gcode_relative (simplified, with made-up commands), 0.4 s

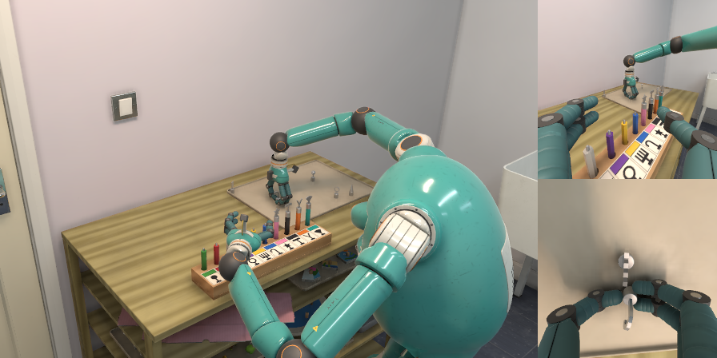R 524 -401 5, 0 0 -100, -82 58 0, 11, tips 0 -14 130, 12 14 131, -12 14 131. L 454 44 185, 18 -98 -5, -98 -18 -7, 80, tips 0 49 145, 12 -48 147, -12 -48 147. Base. Camera -15 1279 977, 29 -85 -45, -94 -34 3

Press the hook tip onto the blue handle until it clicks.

T1 G91 G1 X0.0 Y0.0 Z0.0 A0.0 B0.0 C0.0 S7.0
T1 M100 (thumb) 0.0 8.5 -0.1
T1 M100 (index) 0.0 -8.2 0.1
T1 M100 (middle) 0.0 -8.7 0.8
T2 G91 G1 X0.0 Y0.0 Z0.0 A0.0 B0.0 C0.0 S80.2
